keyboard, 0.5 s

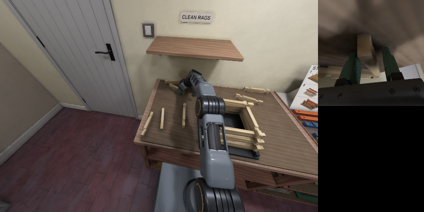R 179 563 686, -31 90 31, -71 0 -71, 41. Base. Camera 1398, 0 74 67, 100 0 0

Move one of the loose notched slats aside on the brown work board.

> x40
